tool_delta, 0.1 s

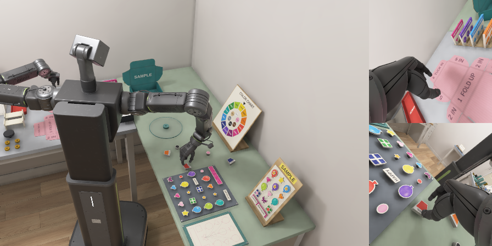R 70 1227 1171, -1 100 -1, -85 -1 -52, 16, tips 13 19 104, 12 59 106, 5 37 62, -8 34 56, -18 32 50. L -689 1067 1592, 0 100 0, -4 0 -100, 23, tips 12 -14 105, 12 -64 106, 5 -36 62, -9 -34 55, -18 -33 50. Base. Camera 1265, 3 64 77, 100 -5 0

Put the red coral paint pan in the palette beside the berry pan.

R501500501501500500502t500498500i500502500m500500500r500500500l500500499 L500500500500500500501t500500500i500500500m500500500l500500500 B500500500
